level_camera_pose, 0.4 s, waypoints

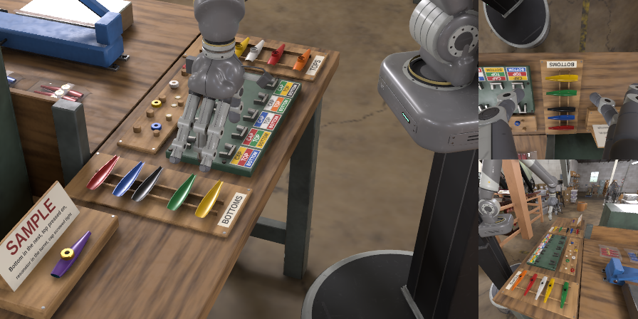R -34 814 1167, -1 100 -2, -40 -2 -92, 126, tips 0 -77 176, 30 124 158, 0 72 178, -30 124 158. Base. Camera 976, 0 60 80, 100 -1 0
R492704542499600498460498408126t500500500i500500500m500500500r500500500 B500500500

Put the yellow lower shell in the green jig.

R489716539495600498408495461097t500511500i500501499m500481500r500501499
